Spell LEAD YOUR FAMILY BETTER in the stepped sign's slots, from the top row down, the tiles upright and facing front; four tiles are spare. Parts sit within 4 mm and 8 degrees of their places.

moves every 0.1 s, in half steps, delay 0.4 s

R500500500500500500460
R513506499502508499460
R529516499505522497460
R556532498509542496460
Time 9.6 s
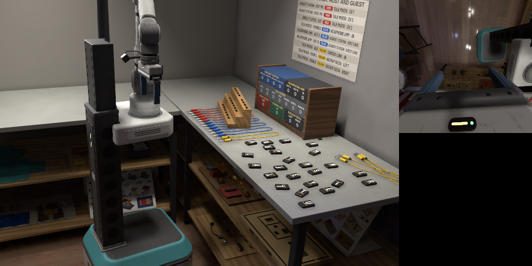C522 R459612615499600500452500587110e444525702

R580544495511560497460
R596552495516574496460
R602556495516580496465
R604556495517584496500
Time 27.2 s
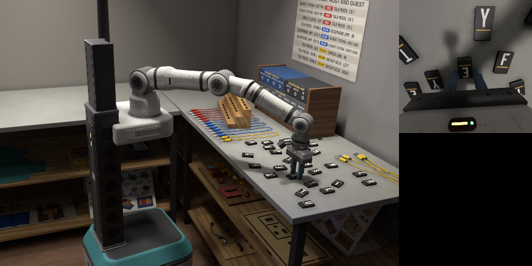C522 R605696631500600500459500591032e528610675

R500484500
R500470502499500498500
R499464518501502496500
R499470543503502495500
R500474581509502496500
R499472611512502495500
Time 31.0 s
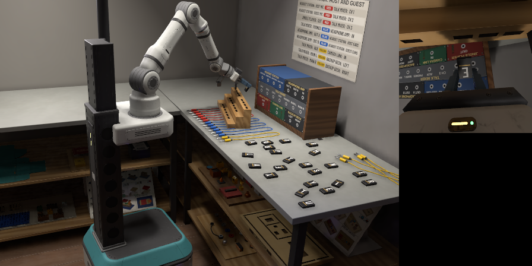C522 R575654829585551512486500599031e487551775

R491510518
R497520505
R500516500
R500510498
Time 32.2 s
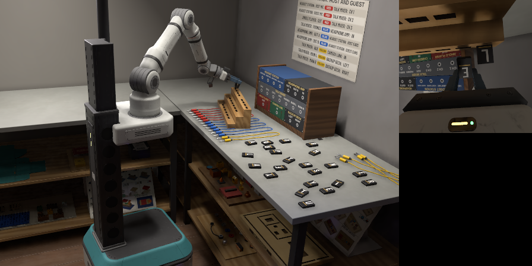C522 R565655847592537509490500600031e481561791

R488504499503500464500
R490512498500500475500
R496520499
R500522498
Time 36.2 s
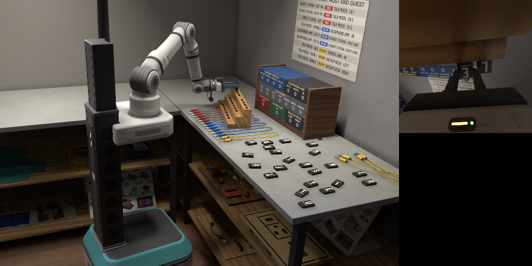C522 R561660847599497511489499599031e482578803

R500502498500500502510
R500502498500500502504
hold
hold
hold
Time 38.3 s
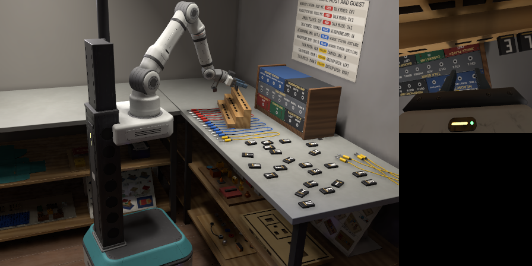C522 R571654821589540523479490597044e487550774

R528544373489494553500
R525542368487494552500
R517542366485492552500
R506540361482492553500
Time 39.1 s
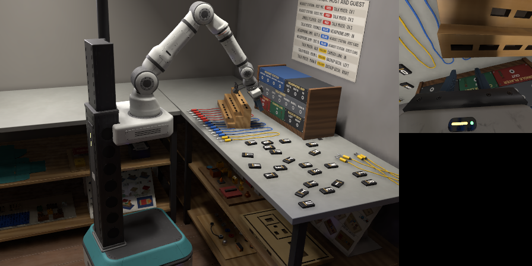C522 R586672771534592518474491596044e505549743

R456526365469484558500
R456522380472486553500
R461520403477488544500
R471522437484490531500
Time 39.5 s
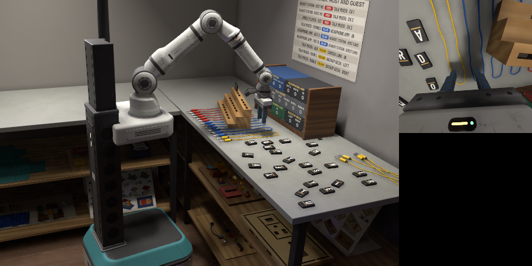C522 R583679743498600506470494595044e516557732

R483526471489494518500
R492524492
R496516499
hold
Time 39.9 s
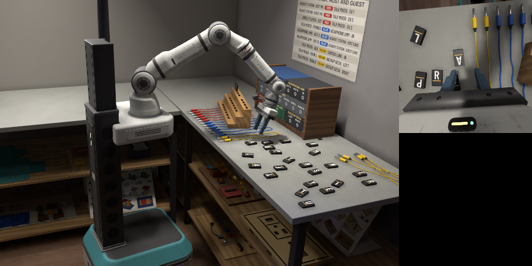C522 R575683719464592487462499593044e525569725

hold
R500500502
hold
hold
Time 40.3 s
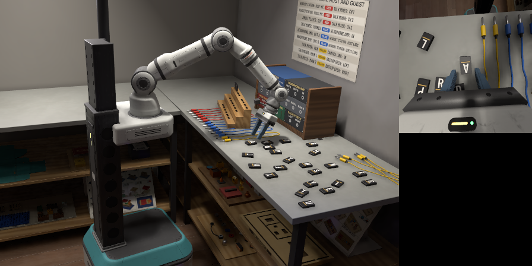C522 R573687715457588481460500592044e528574725

R492516498
R486532497
R486538497
R495528497
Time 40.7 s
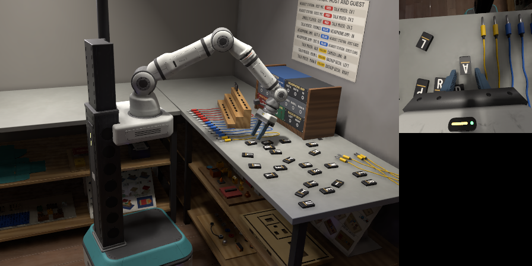C522 R573688715457588481460500592044e528574725

R496516499
hold
R500500500500500500478
hold
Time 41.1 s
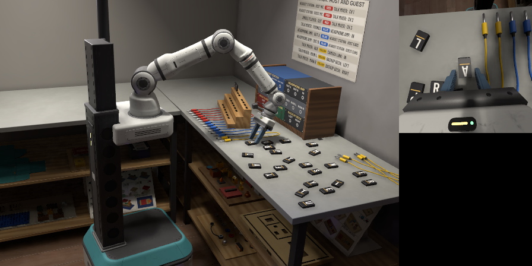C522 R571693714457588481460500592044e529576725

hold
hold
hold
hold
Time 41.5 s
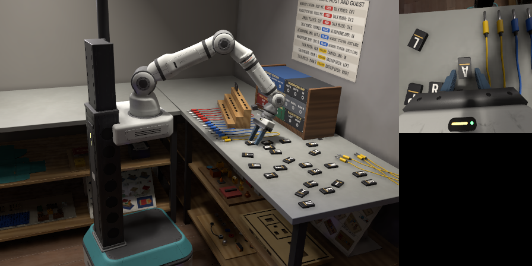C522 R571694714457588481460500592043e530577725

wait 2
R498484500
R499468504502500499500
R509458521507500489500
R521462547512500476500
R539466584523500458500
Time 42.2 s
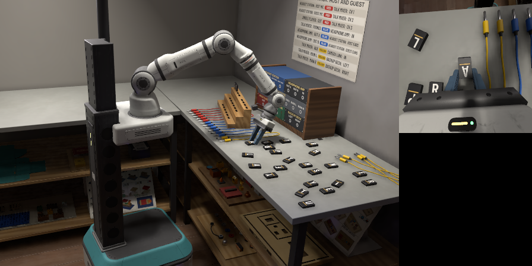C522 R571694714457588481460500592031e530577725

R549468616530502446500
R557466634534504439500
R557466640533506436500
R549462640528506437500
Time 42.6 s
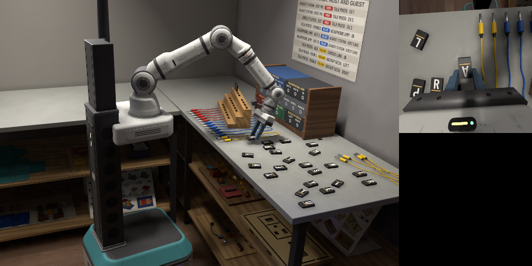C522 R573688718464592485460499592031e526570726

R537458639524508438500
R520456639519506441500
R506454638514506446500
R492452636510506451500
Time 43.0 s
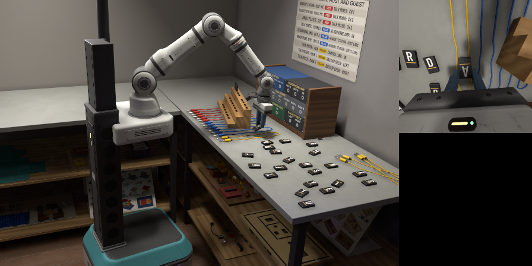C522 R583682743502600506461495592031e516557732

R480448635510508453500
R470448633511510457500
R465446631510510459500
R461448628510512461500
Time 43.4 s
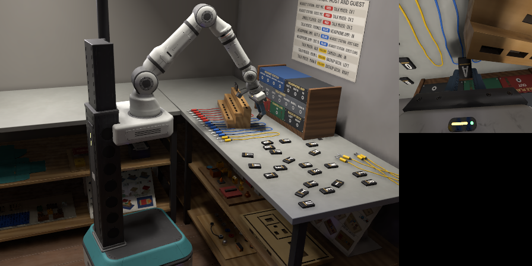C522 R588673770541590518463498593031e506549743

R456450625509514463500
R447454621507518465500
R440460615508518469500
R434470605508518477500
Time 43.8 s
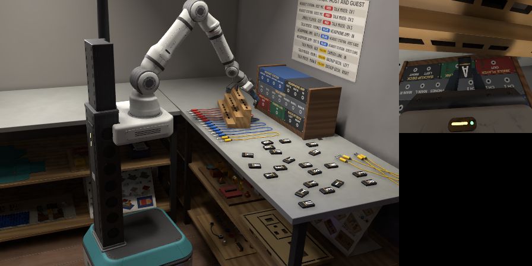C522 R583663797567572520469502595031e496546756

R434478590507516487500
R446488565505512495500
R465496541504508499500
R485508517502504500500
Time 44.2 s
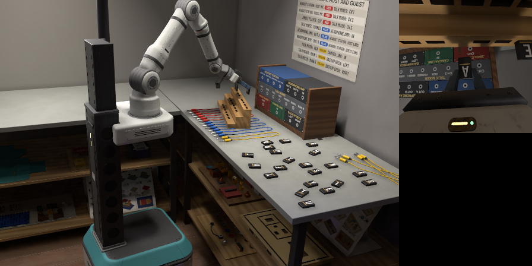C522 R572654821584552515481503598031e486548772

R497518505
R500518500
R500510498
R500502498
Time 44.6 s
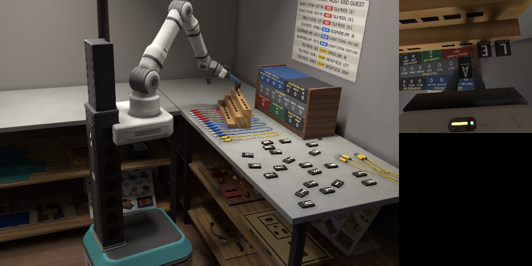C522 R562651835588547509490500599031e478550781

hold
hold
hold
R500506500498500500500
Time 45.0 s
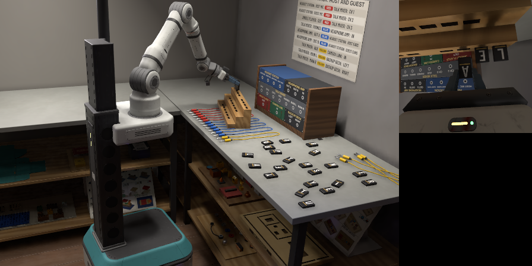C522 R561654836588547508491500600031e479552783

R500514500498498501500
R500522502
R498524500
R498526500
R500524500
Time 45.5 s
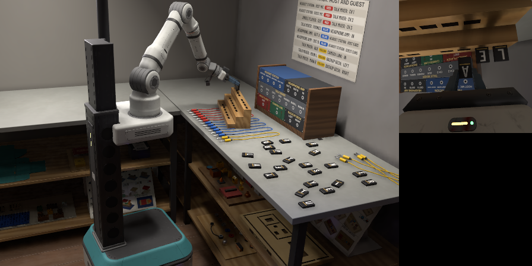C522 R561654835588547508490500600031e479552783

R500522500
R500518498
R499510498
hold
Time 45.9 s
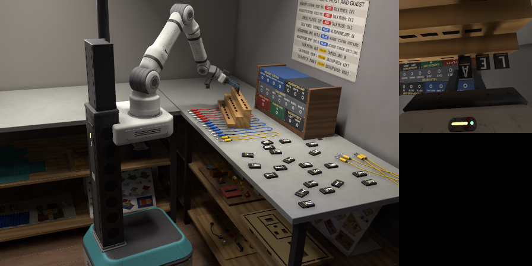C522 R561659835587548509490501599031e480555785

R498502500498500500500
hold
hold
R500502498500500502510
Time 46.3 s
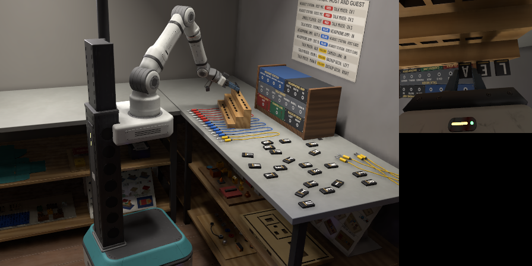C522 R561663836588548509489501599031e482557787

R500502498500500502504
hold
hold
hold
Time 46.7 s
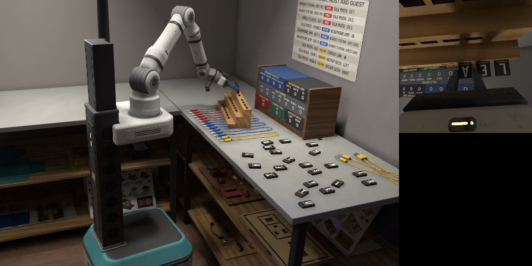C522 R561663836588547509490501599031e482557787

hold
R492490500
R480476499
R475464494499496498500
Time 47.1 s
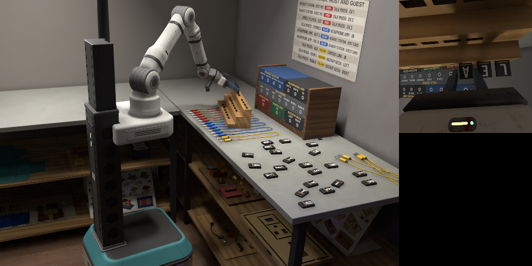C522 R561663835588548509490501599035e482557787

R480458489495490497500
R501456473484480492500
R522450454470466488500
R540456434454454484509
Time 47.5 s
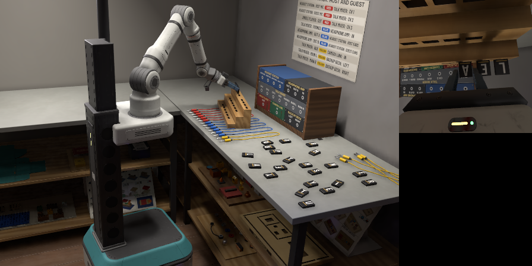C522 R560661835587548509489501599035e480556786

R552470418444448484500
R558494411438446484500
R559508408436448484500
R558516403434448483500
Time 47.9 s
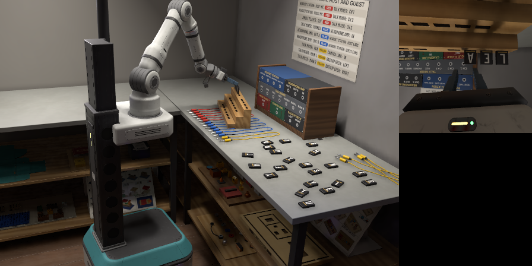C522 R559652831588545516476513596035e478548779

R554520402434448483500
R555522398434448483500
R551524397436448484500
R545524394436446484500
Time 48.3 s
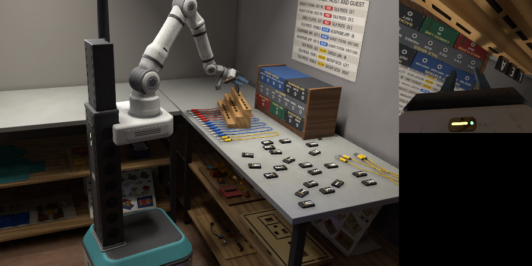C522 R570650814585544529449551569044e485543764

R540526392437446482500
R534528389437446482500
R527532387438446482500
R519534385438444484500
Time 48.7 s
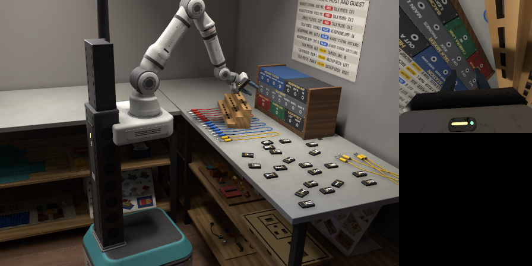C522 R580654794578550538440578518044e494543751

R512540381437444486500
R506544380437442488500
R498548378438442491500
R492550378438442493500
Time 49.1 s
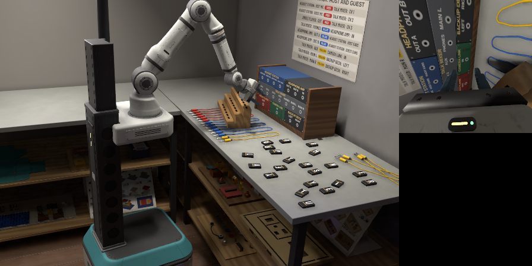C522 R587660772569559542454581462044e502544737

R487552379438442493500
R486550383439442495500
R485550387441442495500
R488544402449448497500
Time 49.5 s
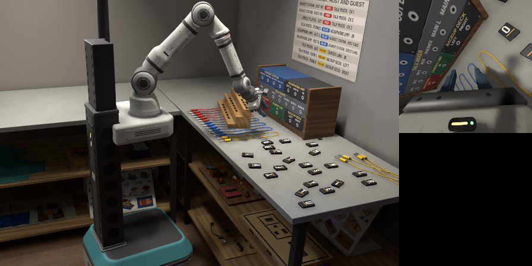C522 R589668748558571540486558419044e506547724

R490538425459456498500
R496532451471470501500
R500530477485484500500
R501526496
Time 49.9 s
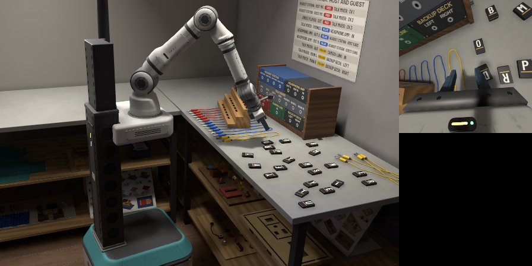C522 R586679724548583530524520405044e510551714

R501516502500500502500
hold
hold
R500500500
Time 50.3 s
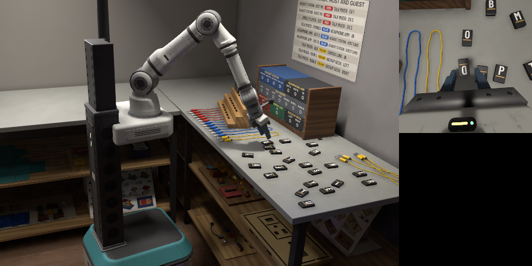C522 R585686713542588522546500411044e513554709

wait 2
R500516506500496500495
R501534511500494500500
R502540509
R503528505
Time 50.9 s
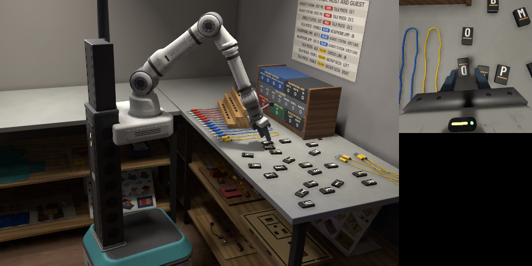C522 R585688713541588522546500411044e514556709

R502512500
hold
R500502498500500500483
hold
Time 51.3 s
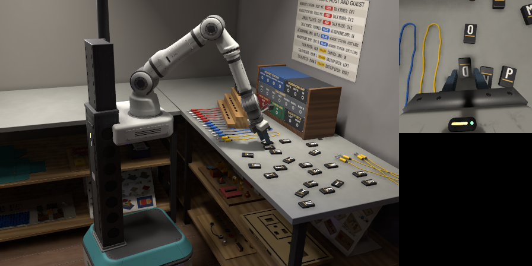C522 R586693715541588523548500413039e517559709

R502502499
hold
hold
hold
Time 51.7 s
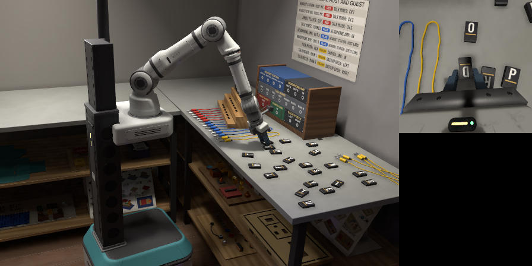C522 R586695715541588523549501413032e518561709

R502486499499500498500
R502470500500502498500
R502460515509512498500
R502462532521524499500
R505462555535542501500
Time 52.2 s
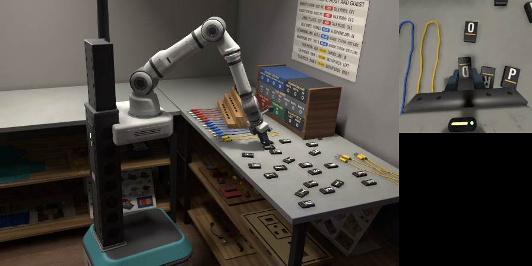C522 R586694715541588523549501413031e518561709

R508458572545554503500
R509454587552560505500
R511452594556562506500
R510450598559562505500
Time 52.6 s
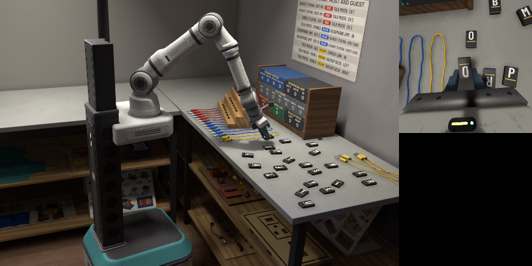C522 R586687719544586526539508408031e515556711

R509448601561562505500
R505450602561562505500
R505450602562560507500
R501452601562560507500
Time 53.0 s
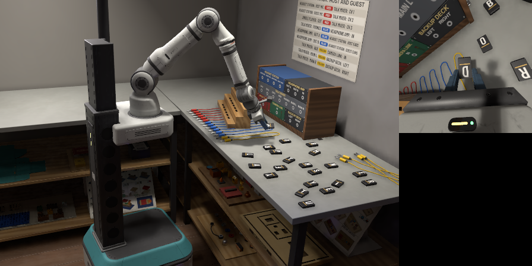C522 R588678736554577534498542409031e512552718

R497454600562558507500
R489458598562558507500
R484462597564558510500
R475468599565556510500
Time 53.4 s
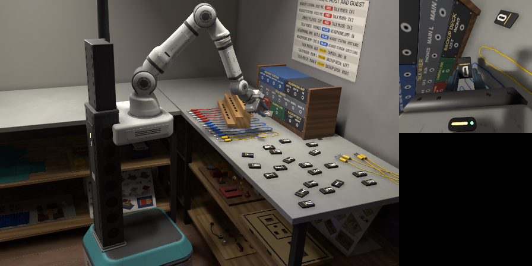C522 R590668756566564538462573443031e508548728

R470472602565556512500
R462476602565554512500
R456476602565554512500
R450478601567552513500
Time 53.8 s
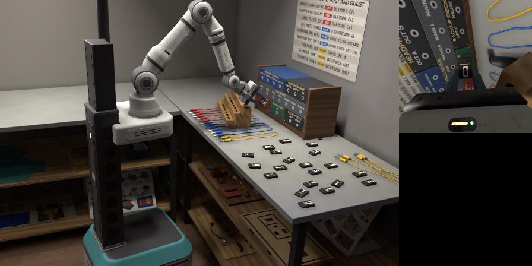C522 R587660776578553534444583497031e503546741

R448480600567552513500
R445482595567552513500
R444484591567550513500
R446486581564548514500
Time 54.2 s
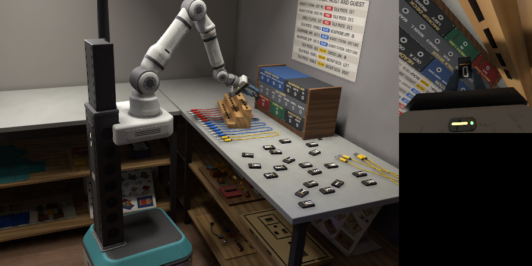C522 R580655796585547525448566553031e495545756

R454490569557544512500
R465496549543534509500
R478502531527522507500
R490512514514512503500
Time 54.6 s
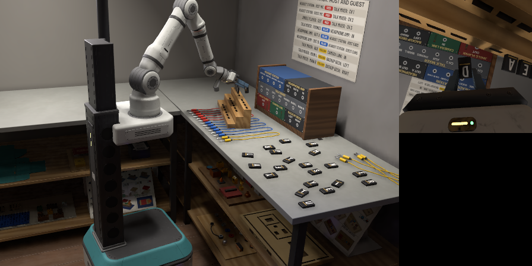C522 R569652815588545516469528591031e485546769

R497518503
R500518500
R500510498500500500500
R500504498
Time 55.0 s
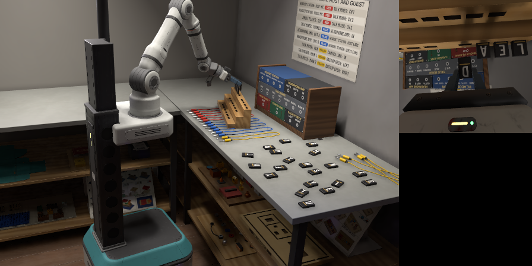C522 R562651824588547509489501599031e479547776

hold
hold
hold
R498506500
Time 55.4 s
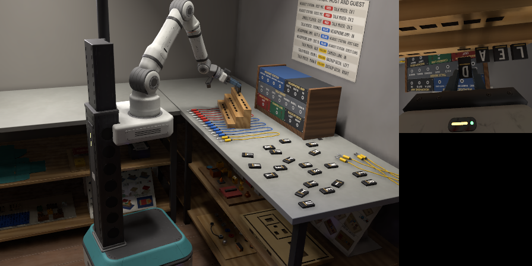C522 R562654824588547508491500600031e480549778

R498514501500498502500
R498522501
R500522500
R500524500
R500524500
